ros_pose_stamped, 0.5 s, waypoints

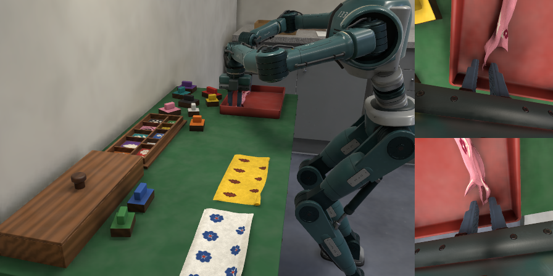R 464 -123 21, 0 0 -100, 100 1 0, 20. L 464 122 21, -1 0 -100, -100 -1 1, 20. Base. Camera 218 1477 490, 23 -89 -40, -97 -25 0
right_pose: {position: {x: 0.4638, y: -0.1232, z: 0.0208}, orientation: {x: -0.703, y: -0.712, z: 0.000, w: 0.001}}
right_gripper: {position: 0.0198}
left_pose: {position: {x: 0.4643, y: 0.1215, z: 0.0214}, orientation: {x: 0.710, y: -0.704, z: -0.001, w: 0.003}}
left_gripper: {position: 0.0197}
base: {forward: 0.0000, left: 0.0000, turn_left: 0.000}

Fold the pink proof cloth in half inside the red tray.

right_pose: {position: {x: 0.4629, y: -0.1232, z: 0.0365}, orientation: {x: -0.690, y: -0.724, z: 0.000, w: 0.001}}
right_gripper: {position: 0.0258}
left_pose: {position: {x: 0.4642, y: 0.1216, z: 0.0364}, orientation: {x: 0.698, y: -0.716, z: -0.001, w: 0.003}}
left_gripper: {position: 0.0347}
